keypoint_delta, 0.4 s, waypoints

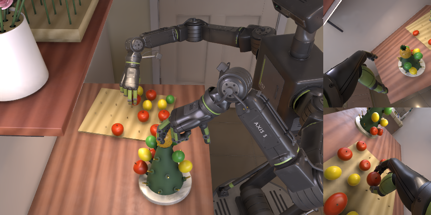R -132 925 1109, -7 100 1, -11 0 -99, 39, tips 15 15 124, 24 70 125, 6 68 124, -10 40 62, -21 39 56. L 50 653 615, 0 100 0, 100 0 -10, 96, tips 15 11 123, 24 -105 124, 6 -105 125, -10 -40 66, -21 -39 60. Base. Camera 1015, -1 66 75, 100 2 0

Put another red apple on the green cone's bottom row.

R572494424451493479469493509t501512499i499493498m500496499r500500496l500500498 L500500500500500499500500499t500501500i500500500m500500500r500500500l500500500 B500500500
